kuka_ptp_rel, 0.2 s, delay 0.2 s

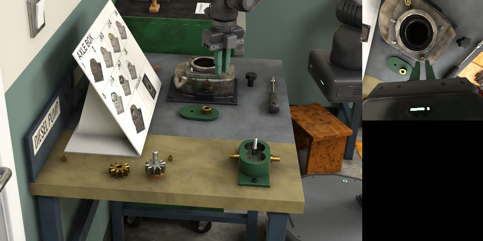R joints -31 40 84 0 56 95, 529 210 950, -1 0 -100, -90 -44 1, 13. Torso joints 475. Base. Camera 773 1701 1608, -8 -87 -48, -100 8 2

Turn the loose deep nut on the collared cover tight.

PTP_REL {A1 1.04, A2 0.62, A3 -1.32, A4 0.08, A5 0.69, A6 -1.09}
SET_base({forward -0.3, left 0.7, turn_left 0.17})
